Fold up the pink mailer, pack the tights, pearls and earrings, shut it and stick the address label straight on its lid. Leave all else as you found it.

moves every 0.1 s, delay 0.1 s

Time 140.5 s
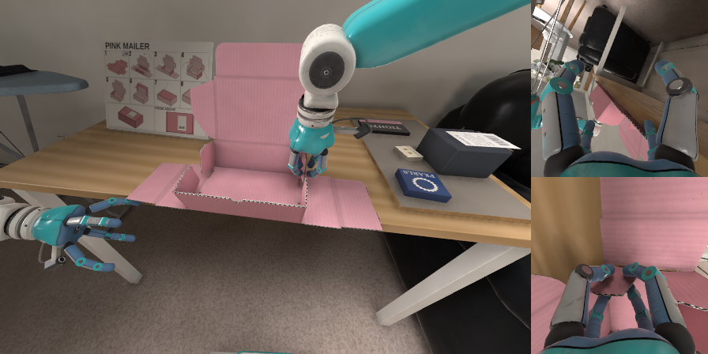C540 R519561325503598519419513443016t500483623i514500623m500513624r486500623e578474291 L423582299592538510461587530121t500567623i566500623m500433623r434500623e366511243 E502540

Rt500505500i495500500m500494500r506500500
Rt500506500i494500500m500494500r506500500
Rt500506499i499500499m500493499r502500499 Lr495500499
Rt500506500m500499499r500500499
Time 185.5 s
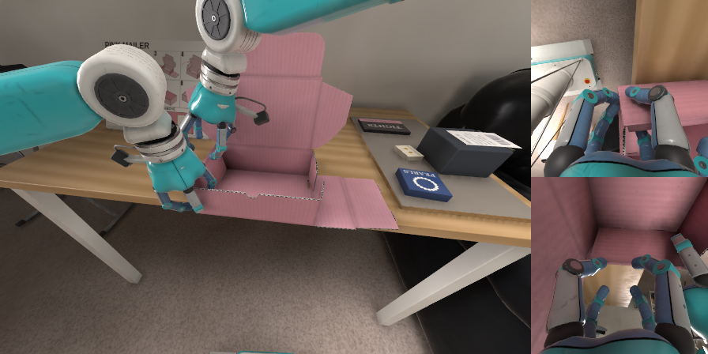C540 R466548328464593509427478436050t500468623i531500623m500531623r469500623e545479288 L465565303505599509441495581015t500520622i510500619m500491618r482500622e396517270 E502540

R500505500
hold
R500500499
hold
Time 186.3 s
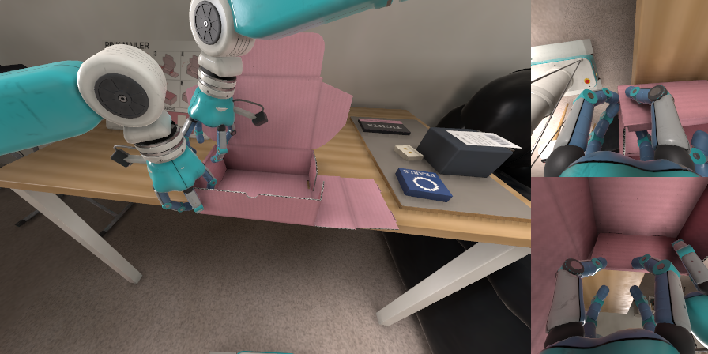C540 R466553328466594508427478435050t500468623i531500623m500531623r468500623e543483286 L465565303505599509441495581015t500520622i510500619m500491618r482500622e396517270 E502540

R501523499 Lm501501500r507499498
R500518499501500500500 Li499500500m501502499r507499497
R499514499 Lm501502499r507498497
R500508500 Lm501501499r506498497
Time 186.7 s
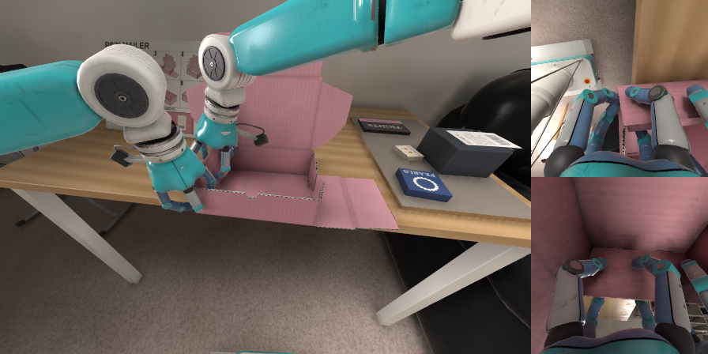C540 R466562327466594508427479435050t500468623i531500623m500531623r469500623e541489284 L465565303505599509441495581015t500520622i510500619m500492618r482500622e396517270 E502540

Lm501501499r506498497
Lm501501499r506498497
Rt500502500i498500500m500499500r502500500 Lm501501499r506498497
Rt500505500i495500500m500496500r505500500 Lm501501500r506498498
Rt500505500i495500500r505500500 Lm501502500r506498498
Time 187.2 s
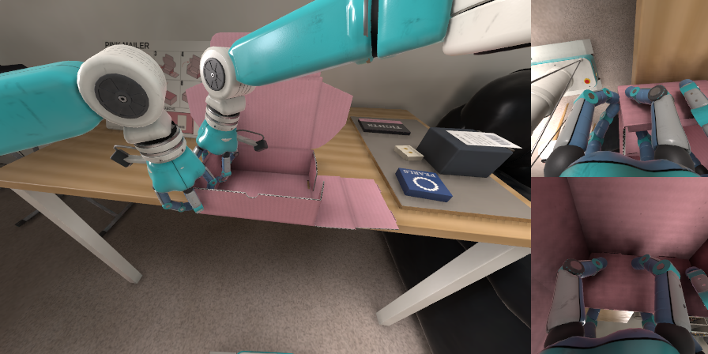C540 R466564328466594508427479436047t500470623i530500623m500530623r470500623e541489284 L465565303505599509441495581015t500520622i509500619m500491618r482500622e396517270 E502540

Rt500503500i495500500m500496500r505500500 Lm501502500r506498498
Rt500499500i501500500m500496501r505500500 Lt500494498m501502499r507498498
Ri501500500m500496501r505500500 Lm501502499r506498498
Rm500495500r505500500 Lm501502499r506497498
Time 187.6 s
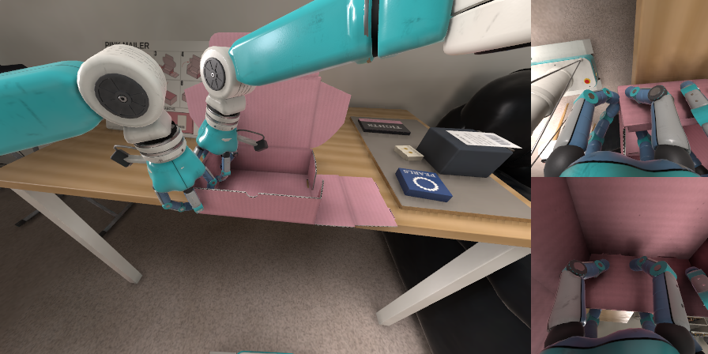C540 R466564328466594508427479435041t500471623i528500624m500526624r476500623e541489284 L465565303505599509441495581015t500520622i510500619m500492618r482500622e396517270 E502540

Rm500494500r505500500 Lm501502499r506497498
Rm500494500r505500500 Lm501502498r506497497
Rm500494500r505500500 Lm501502498r506497497
Rm500494500r505500500 Lm501502499r506497498
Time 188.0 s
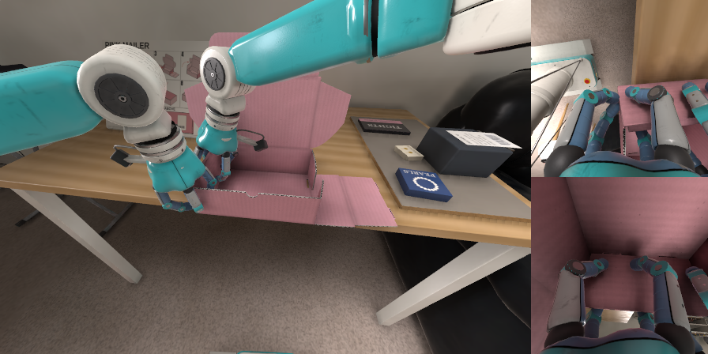C540 R466564328466594508427479436035t500471623i528500624m500519624r482500623e541489284 L465565303505599510441495581015t500520622i509500619m500492618r482500622e396517270 E502540

Rm500494500r506500500 Lm501502499r506497498
Rm500499500r504500500 Lm501502499r506497498
Rt500509497i486500495m500487493r512500493 Lm501502499r506497498
Rt500519492i473500487m500475483r525500483 Lm501502499r506497498
Rt500525487i462500477m500466473r533500473 Lm501502499r506497498
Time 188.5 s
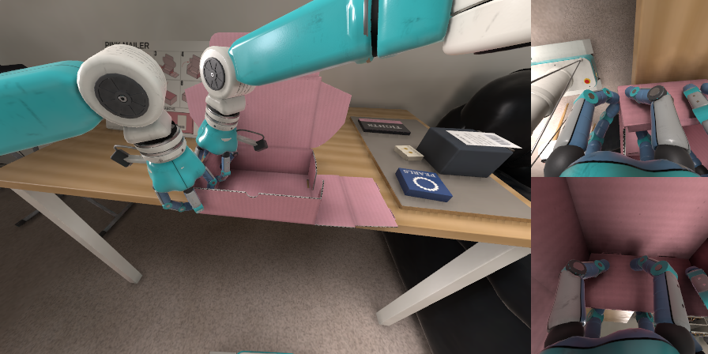C540 R466564328466594508427479435020t500478621i522500621m500511621r490500621e540489283 L465565303505599509441495581013t500518622i509500619m500492618r484500622e396517270 E502540

Rt500516492i474500486m500476483r523500483 Lt500495499m500500501r508500497
Rm500479485r520500485 Lt500499500i501500501m500498502r503500499
Rt500516492i473500484m500476482r523500482 Lt500498500i499500500m500500501r504500498
Rt500518490i470500481m500473478r526500479 Lt500497499i498500499m500503499r505500498
Lt500499499i501500500m500499500r502500499
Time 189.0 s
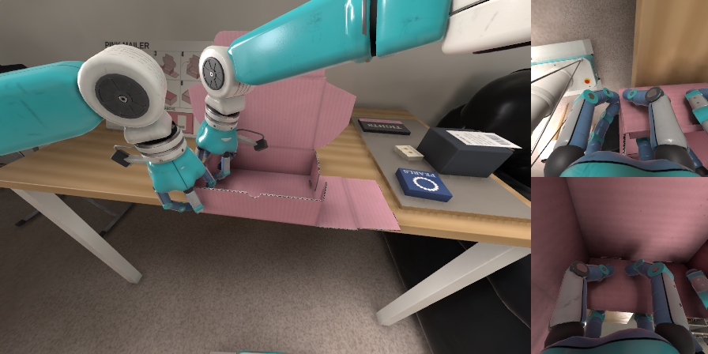C540 R466564328467594508426479435014t500481620i520500620m500508620r492500620e540489283 L465565303505599509441495581011t500515621i510500619m500491619r487500621e396517271 E502540

Rt500512494i477500488m500481486r519500487 Li501500501r503500499
Rt500511495i479500489m500482488r517500488 Lt500498499i499500500m500501500r505500498
Rt500512494i478500488m500481487r518500487 Lt500499500i501500501m500499501r502500500
Rt500513493i476500487m500479485r520500486
Rt500511494i479500489m500482487r517500488 Li501500500
R499499500t500512494i478500488m500481486r518500487 Lt500498500r503500499
Rt500515492i474500485m500478483r521500484 Li499500500m500501500
Rt500512494i478500488m499481487r518500488
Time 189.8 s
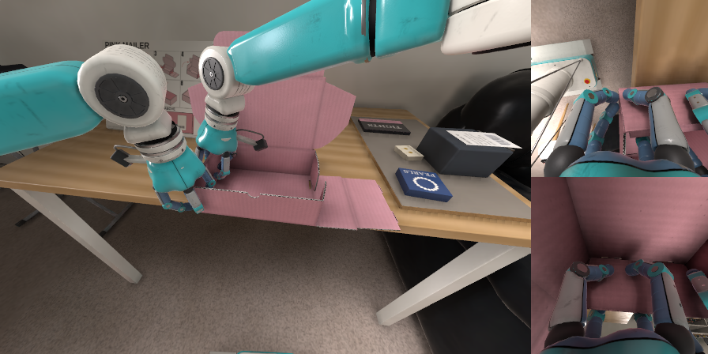C540 R466564328467594508427479435014t500481620i520500620m500508620r492500620e540489283 L465565303505599509441495581011t500515622i510500620m500491620r487500621e396517270 E502540

Rt500513493i476500487m499479485r520500486 Lt500497499r504500499
Rt500516491i473500483m499476481r523500482 Li499500500m500501500
R500499500t500519488i469501479m499473477r526500478
R500501500t500516491i473501483m499477482r522501483 Lt500497499r504500498
R500503500t500511494i479501489m499482488r517501489
R500504500t500512494i478501488m499481487r518501488 Lt500496499i499500500m500501500
R500505500t500515492i474501485m499478483r521501484
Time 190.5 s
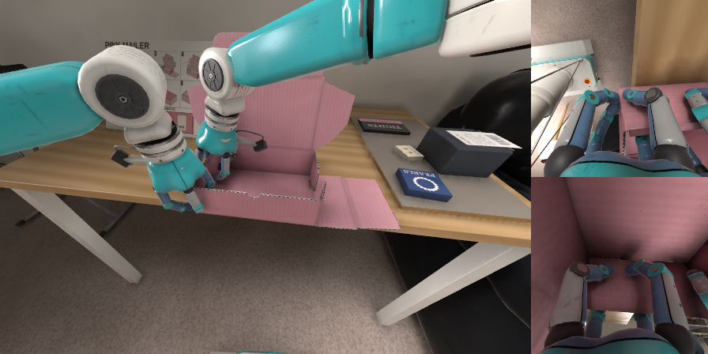C540 R466565328467594508426479435014t500481620i520500620m500508620r492500620e539490283 L464565303505599509441495581011t500515622i509500620m500491620r487500622e396517271 E502540

Rt500517489i471501481m499475479r524501480 Lt500495498i497500499m500503499r506500497
Rt500519488i469501479m499473477r526501478 Lt500493497i496500498m500504498r508500497
Ri469501479m499473477r526501478 Lt500492496i495500497m500506497r509500495
Ri469501480m499473478r526501479 Lt500492495i494500496m500507496r510500494
Ri469501480m499473478r526501479 Lt500491495i493500496m500508496r512500494
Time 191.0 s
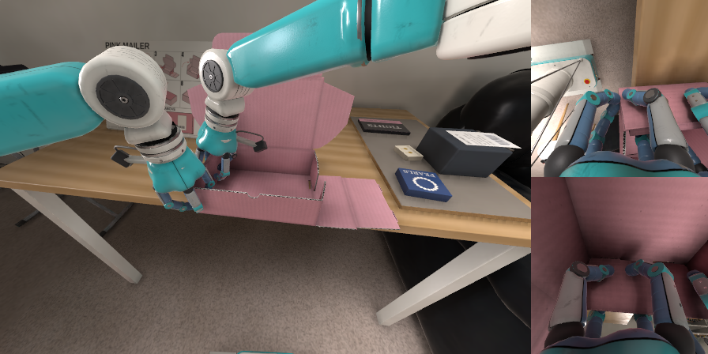C540 R466565328467594508426479436014t500481620i520500620m500508620r492500620e539490283 L464565304505599510441495581008t500514622i506500619m500493620r488500621e396517271 E502540

Lt500490495i492500496m500509495r512500493
Rt500513493i478501488m499481486r518501487
Rt500503499i494500498m500495498r505500498 Li493500496
Rt500499500i501500500m500501500r499500500
Rt500497500i502500500m500502500r498500500
Rt500496501i504500501m500503500r497500500
Rt500496501m500503500r497500500 Lt500492496i495500497m500507496r510501495
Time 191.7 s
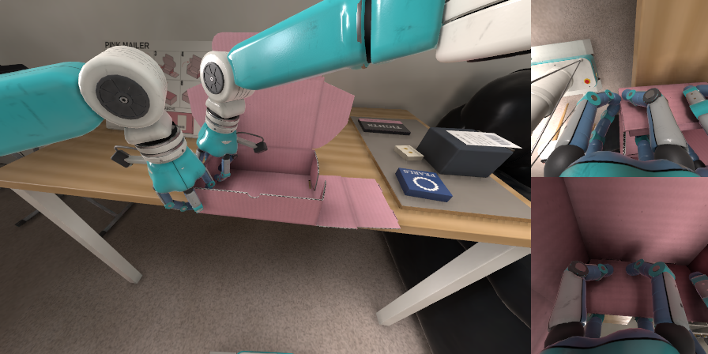C540 R466566328466594508426479436019t500478620i522500620m500511620r490500620e539491282 L465565303505599509441495581008t500514622i506500619m500493620r488500621e396517270 E502540

Lt500491495i493500496m500508495r512501494
Ri499500500 Lt500493496i496500498m500505497r509501496
Rt500498501i500500501m500509501r491500501 Lt500494497i498500499m500504498r507501497
Rt500498502i502500502m500512502r487500502 Lr508501496
Ri503500502m500512502r487500502 Lr508501496
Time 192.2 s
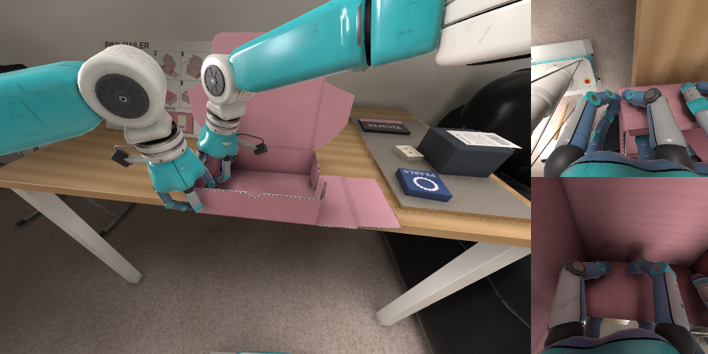C540 R466566328466594508427479436028t500475621i523500621m500517621r484500621e539491282 L465565303505599509441495581008t500514622i507500620m500492620r488500622e396517270 E502540

Rt500499501i503500501 Li497500498r508501496
R500494499500501500500t500499501m500505501
R502479499500502500500t500499501r498500501e510483509
R504466499500502500500i501500500 Le502502498
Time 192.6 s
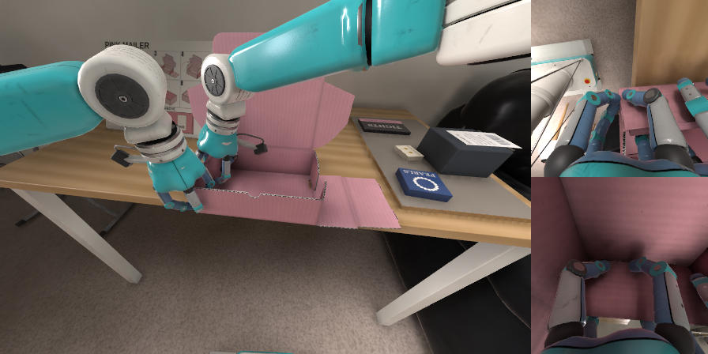C540 R466565328466594508426479436040t500473623i526500623m500526623r474500623e541488284 L465565303505599509441495581009t500514622i507500619m500492620r488500622e396517270 E502540

R504464499t500499500
R502469497r499500500
R501474498
R501481499500500502500t500505500i496500500m500495500r505500500
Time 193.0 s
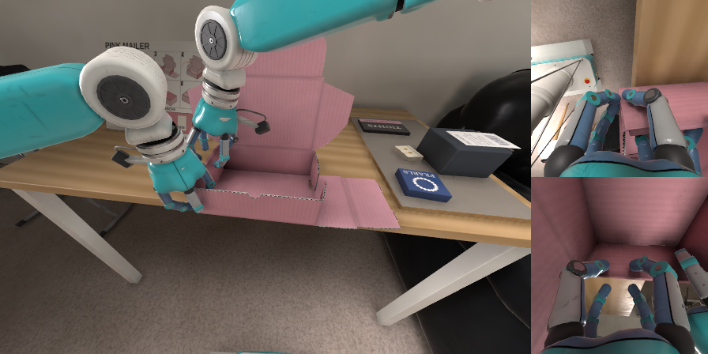C540 R467551328466594509425479437042t500472623i527500623m500527623r473500623e547479288 L465565303505599509441495581009t500514622i507500619m500492620r488500622e396518270 E502540

R500490499501500507500t500505500
R499497498502499512500t500505500i496500500m500495500r505500500
R499500498503499514500t500505500i496500500m500495500r506500500
R499500499504499515500t500505500i496500500m500495500r505500500
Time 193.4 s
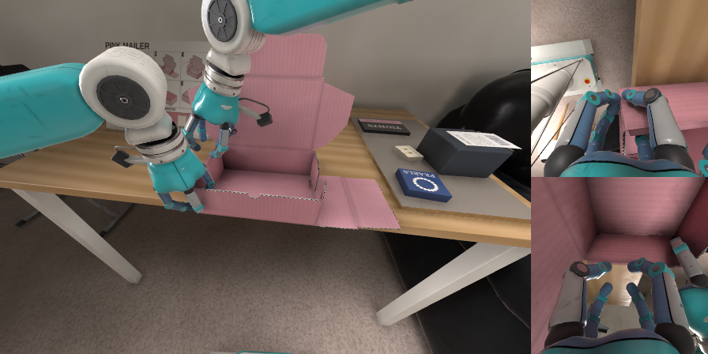C540 R467548328455588511429471436032t500478623i523500623m500523623r477500623e555481290 L465565303505599509441495581009t500514622i507500619m500492620r488500622e396518270 E502540

R499500499504498515500t500505500i496500500m500495500r506500500
R499500498503498514500t500505500i496500500m500495500r506500500e520513499
R498500498503499515500t500505500i496500500m500495500r506500500
R498501498503499515500t500505500i496500500m500495500r506500500
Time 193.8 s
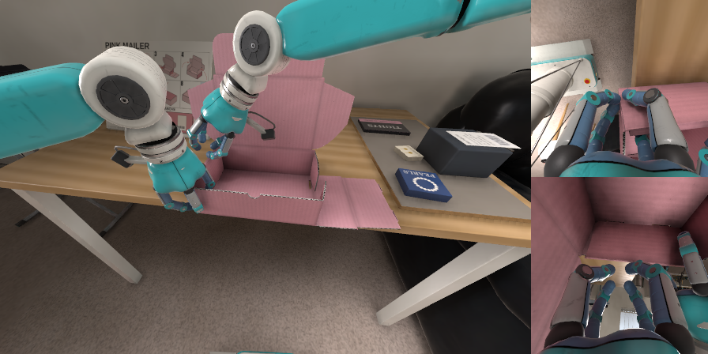C540 R466547327436576514437460433020t500484623i519500623m500517623r484500624e564487289 L465565303505599509441495581009t500514622i507500619m500492620r488500622e396518270 E502540

R498501498503498515500t500505500i495500500m500495500r506500500
R498502498503498513500t500505500i495500500m500494500r506500499
R499506499t500505500i495500500m500494500r506500499
R500510500501500502500t500505500i495500500m500494500r506500500
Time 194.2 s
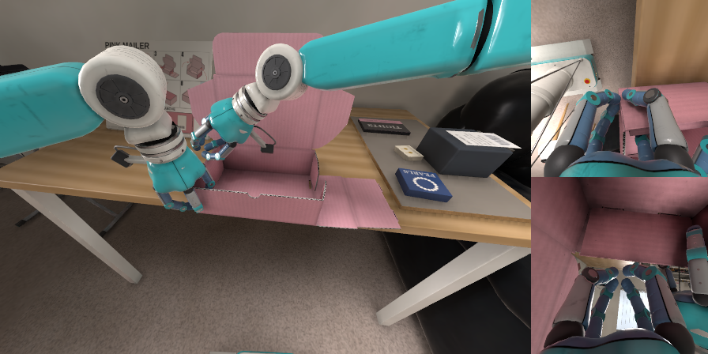C540 R465548327422561516447451430008t500490623i514500623m500511624r490500623e569496286 L465565303505599509441495581009t500514622i507500619m500492620r488500622e396518270 E502540

R501511499t500505500i495500500m500494500r505500500 Lr507501496
R503512499t500505499i496500500m500494499r505500499 Lr507501496
R504513500t500505499i498500501 Lr508501496
R504515501i499500502 Lt500492496i496500498m500506497r509501496
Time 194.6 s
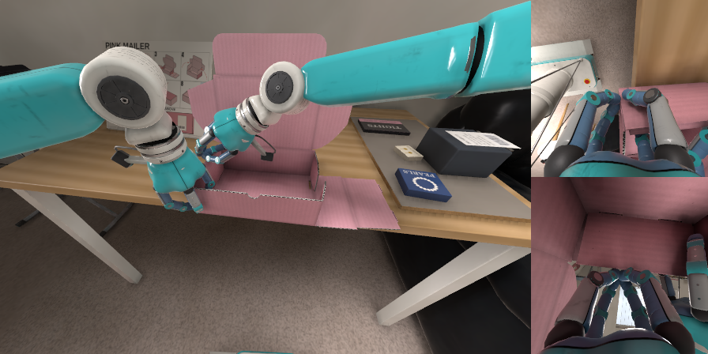C540 R465551327421560516448451430003t500492625i505500621m500508625r493500625e569499286 L464565304505599510441495581009t500514622i507500619m500492620r488500622e396518270 E502540

Ri499500502 Lt500491495i494500497m500507496r511501494
Rt500511493i492500495m500483490r516500491 Lt500490494i493500496m500509495r512501493
Rt500522485i478500482m500468477r530500478 Lr513501493
R503513501t500530476i469500468m500459461r540500462 Li493500496r512501493
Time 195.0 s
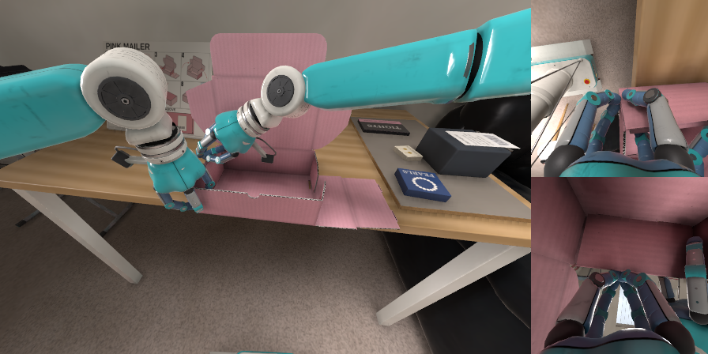C540 R465552327421559517448451430001t500494624i503500622m500508625r493500624e569499285 L464565304505599510441495581008t500514622i506500619m500493620r488500622e396518270 E502540

Rt500530475i469500468m500460460r539500461 Lr512501493
Rm500460461 Lr512501493
Rt500529476r538500462 Lr512501493
Ri469500469 Lr512501493
Lt500494497i496500498m500505497r508501496
Lt500499500i499500500m500501500r501500500
Lt500501500i501500500m500499500r499500500
Lt500502500i502500500m500498500r498500500
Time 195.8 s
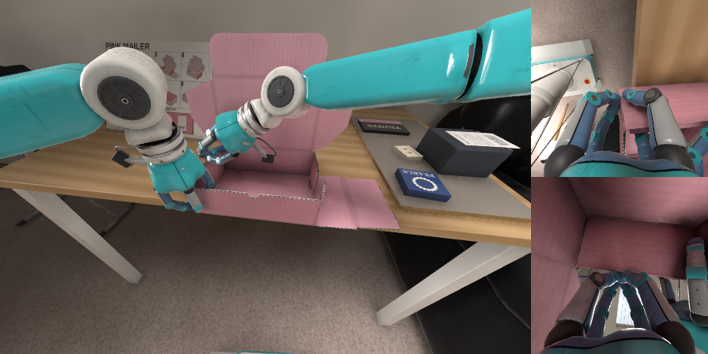C540 R465552327421559517448451430000t500495624i502500621m500506624r495500624e569499285 L464565304505599510441495581010t500515623i507500620m500492620r487500623e396518270 E502540

Lt500503499i504500499m500496499r497500499
Lt500506500i509500501m500491501r493500500
Lt500510500i513500502m500487502r488500500
Li513500503m500487503r490500501
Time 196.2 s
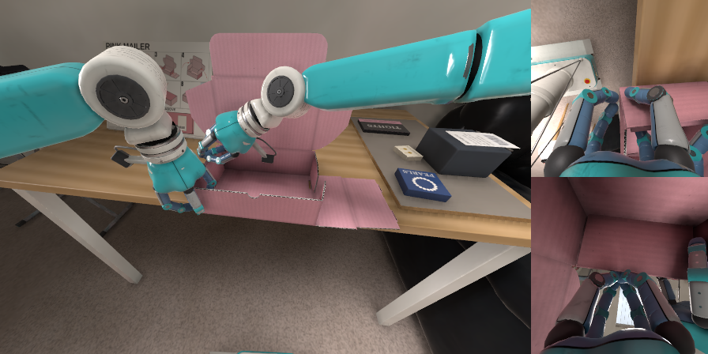C540 R465552328421559517448451430000t500495624i502500621m500506624r495500624e569499285 L465565303505599510441495581025t500522622i515500620m500484621r480500622e396518270 E502540

Lt500503501i510500503r494500501
hold
Lm500497500
Li502500500m500498500
hold
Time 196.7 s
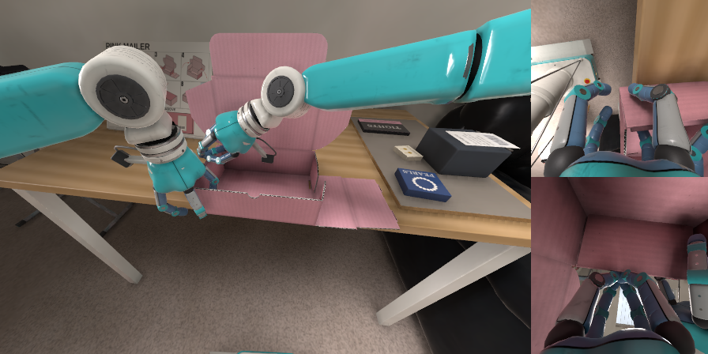C540 R465552328421559517448451430000t500495624i502500621m500506624r495500624e569499285 L465565304505599510441495581038t500525623i526500623m500475623r474500623e396518270 E502540

hold
hold
hold
L499500502
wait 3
R509488499t500526480i472500474m500463466r535500467e511485506
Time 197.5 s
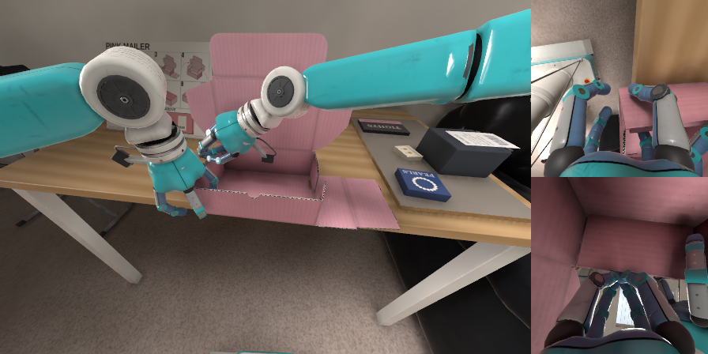C540 R465552328421559517448451430000t500495624i502500621m500506624r495500624e569499285 L464565304505599510441495581038t500525623i526500623m500475623r474500623e396518270 E502540

R517465497t500502497i496500496m500487490r512500491 L500497501499500499500
R525448495t500470504i534500506m500524503r475500503 L499482501498500493500
R534453490t500445501i558500504m500555501r444500501 L498468499496500486500
R544462489499500500500t500446499i555500503m500553501 L498469500494501484500
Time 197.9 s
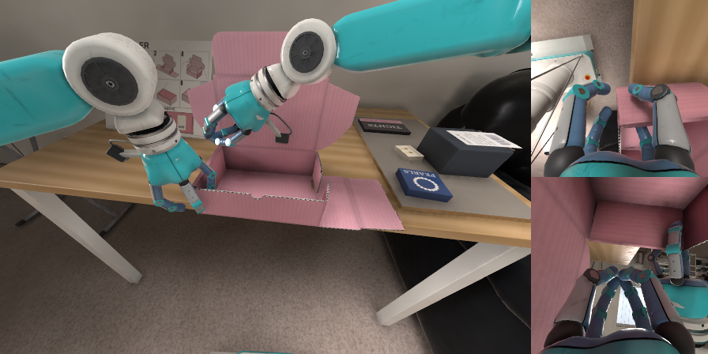C540 R476535325422560517447452430045t500467628i528500627m500525627r475500627e583486288 L464558304515599506441504581038t500525623i526500623m500475623r474500623e392516269 E502540

R551471489t500465495i539500496m500542496r458500496 L499477503493501486500
R556479488m500520495e554484483 L500481504492500487500
R556485487e552487478 L501482505492500487500t500496500i496500500m500503500r504500500
R557492485e550493473 L507488518495501487500t500495499i495500499m500505499r506500498
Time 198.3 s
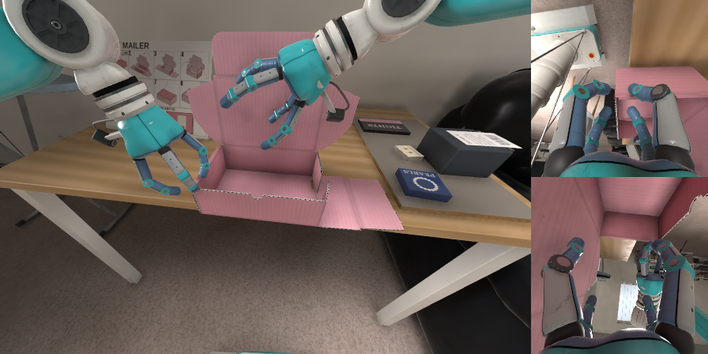C540 R499526321422561517447452430119t500433623i565500624m500565624r435500624e606479281 L465549305535594495445525580036t500524623i525500623m500475623r475500623e388514268 E502540

R558498485499501501500e549498467 L515495531497500486500t500486494i482500492m500518492r519500491
R558502486495505505500t500501500e546503462 L519499538498500486500t500497499i497500499m500503499r504500499
R556503485493508508500 L518500536498500487500t500492496i488500495m500511495r512500495
R555506481492510509500 L511506521499500492500t500507503i507500504m500493504r492500504
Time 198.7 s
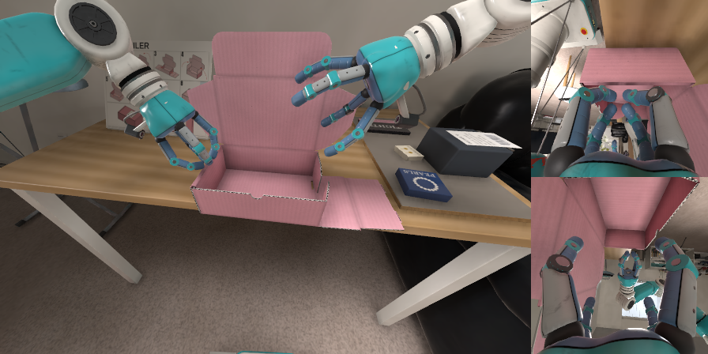C540 R524526315420557519446445437120t500433623i566500623m500566623r434500623e626479265 L472548320553584491452539578017t500516620i515500620m500485619r486500619e396515272 E502540

R553510477491510509500 L504511506r492500504
R550516473491509510500 L500512499t500507503m500492504
R547521471491509510500 L500510499
R546524471490509510500e519513446 L499514499i506500502
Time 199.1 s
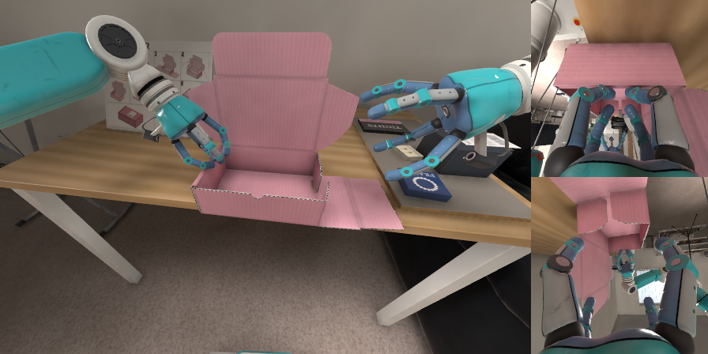C540 R547533304416548524446430453120t500434623i566500623m500566623r434500623e639485241 L474551323555583491453540579027t500519622i516500621m500479623r479500623e398516273 E502540

R542522473491508509500e514510450 L498516499t500504501i507500503
R526513484495505506500e507507469 L498517499t500504502i509500504
R509505496 Lt500505503i511500505
Lt500506503i512500505
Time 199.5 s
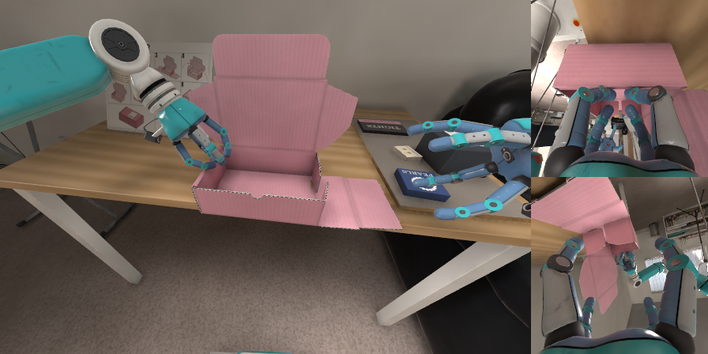C540 R559539297414543528449422463120t500434623i566500623m500566623r434500623e643487228 L474552323555583491453539579027t500518622i515500620m500479623r479500623e398516274 E502540

L498516500t500507503i513500506
Lt500508503i515500506
Lt500509503i516500506
Li517500506
Lt500510503i519500506
R500500502 Lt500511503i520500507
R500501503 Li521500507
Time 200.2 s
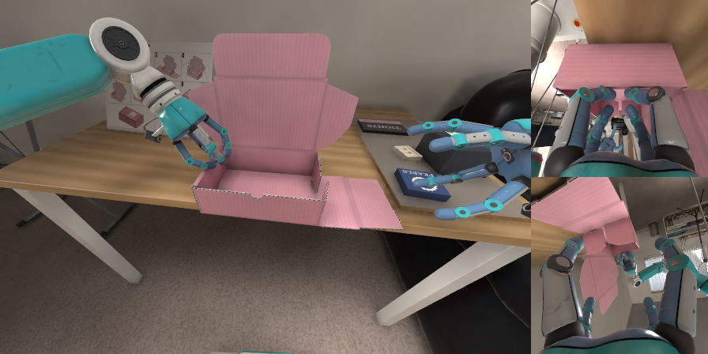C540 R559539297414543527449422463120t500434623i566500623m500566623r434500623e643488228 L474552323555583491453539579027t500518622i516500621m500479623r479500623e398516274 E502540

Lt500512503i523500507
Lt500513504i524500507
R499499502 Li525500507
Lt500514504i526500507
R501509492499500501500 L497512499i527500506
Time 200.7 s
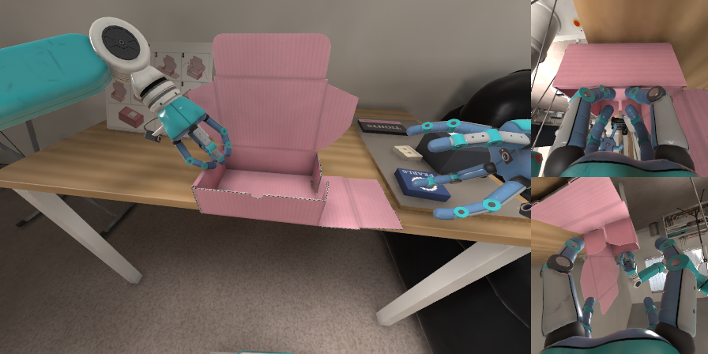C540 R559539297414543527449422463120t500434623i566500623m500566623r434500623e643488228 L474551323555583491453539579028t500520623i517500622m500479623r479500623e398516274 E502540

R505527475498502501500 L497505499i527500506
R507540462497504502500 L498496498i527500505
R506542457496505504500 L498489497t500508501i524500503
R507544459496506504500 L505486496501499500500t500501498i522500499m500494500r494500500
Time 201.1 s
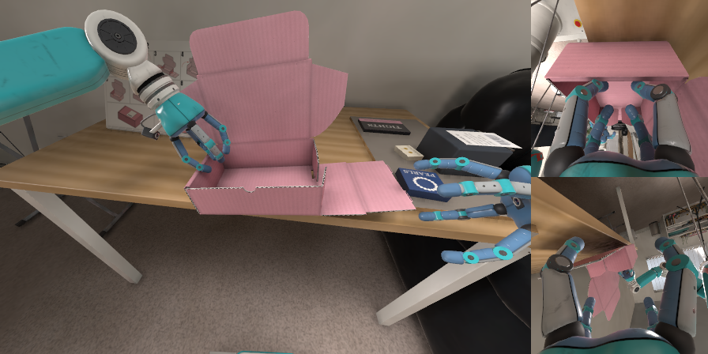C540 R561554283414541530450419470120t500434623i566500623m500566623r434500623e643495215 L473549322554583491452540578040t500532626i539500628m500479623r479500623e397515273 E502540

R507547462496506504500e486535457 L515488494502499503500t500497497i499500497
R504551471496506505500e478542462 L525493492504500511500t500496498i487500496
R498555483496506505500 L529497492508499520500t500497499i483500497
R487546502496505503500 L527505493510498526500
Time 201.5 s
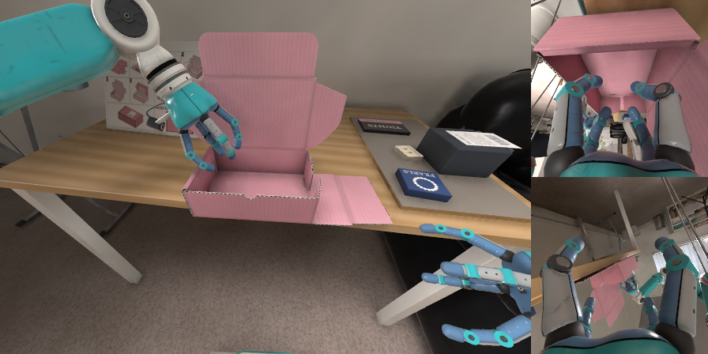C540 R563576271414537536454414479120t500434623i566500623m500566623r434500623e634512200 L482546320540591497446526580043t500529623i534500624m500473623r473500623e404512279 E502540

R473527523497503502500 L519518495510498528500t500499500i494500499
R472510529 L511525497508499524500
R484502517 L506529498506499519500
L503530498505499512500
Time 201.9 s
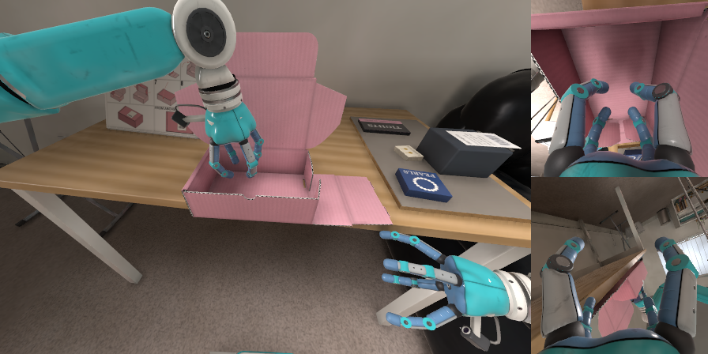C540 R553584279414536537455412483120t500434623i566500623m500566623r434500623e627522207 L487557318506599509440496580042t500528623i528500623m500473623r473500623e418509284 E502540

L502530498
L501528499500500501500
L500525500
L501518499
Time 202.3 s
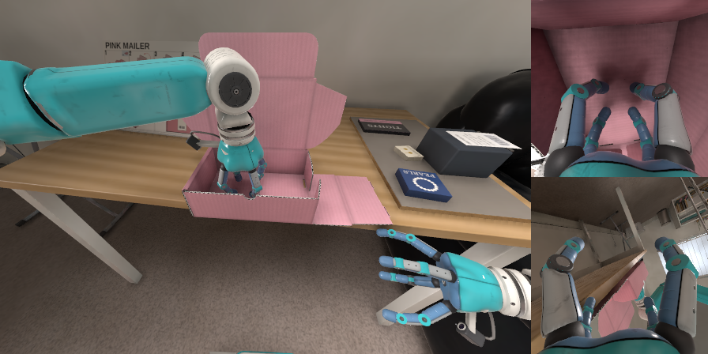C540 R553583279415537537455412483120t500434623i566500623m500566623r434500623e627522208 L488569318501599511440492580042t500528623i528500623m500473623r473500623e421513282 E502540

L500507499
Lm500499501
hold
Lm500498502
